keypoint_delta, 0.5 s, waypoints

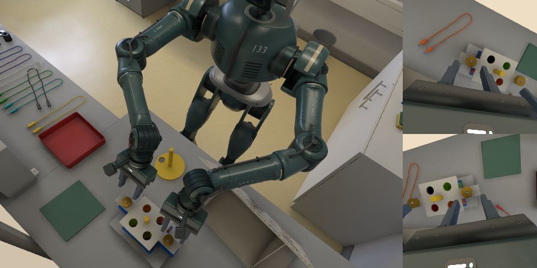R -107 765 280, -22 93 -29, -79 0 61, 49. L 32 765 160, -20 92 -33, -87 -2 49, 50. Base. Camera 941, 12 83 54, 99 -14 0

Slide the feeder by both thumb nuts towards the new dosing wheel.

R493544480499499499499499499 L489545491499500501500500501 B500500500
